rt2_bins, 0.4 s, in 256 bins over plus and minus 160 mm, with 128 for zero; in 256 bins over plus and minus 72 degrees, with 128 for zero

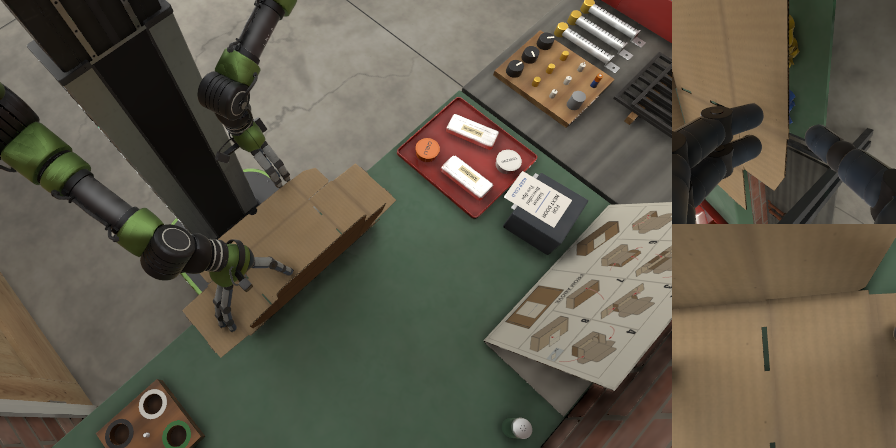R 390 -114 12, 48 -2 -88, -1 -100 2, 126, tips 0 -83 140, 12 76 144, -12 87 139. L 212 99 25, 66 2 -75, -75 11 -65, 27, tips 0 23 145, 12 -22 147, -12 -22 146. Base. Camera 702 -137 989, -30 24 -92, 69 72 -4

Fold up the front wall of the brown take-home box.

0 128 128 128 128 128 128 0 128 124 126 128 132 126 128 132 126 128 121 121 125 129 131 199 128 128 128 128 128 128 128 128 128 128 128 128
